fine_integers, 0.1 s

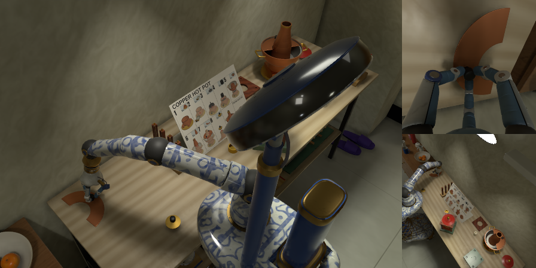R 626 332 30, -3 27 -96, 40 88 24, 18, tips 0 -17 145, 15 9 146, -14 8 146. Base. Camera -305 623 1339, 48 -49 -73, -72 -70 0
62627,33218,2961,-6191,-29688,-4053,1785,0,-1722,14550,1519,884,14568,-1378,810,14572,0,0,0

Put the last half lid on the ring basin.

62670,33125,3580,-6190,-29689,-4067,285,0,16,13688,-595,-341,13157,820,-463,13120,5,-4,0
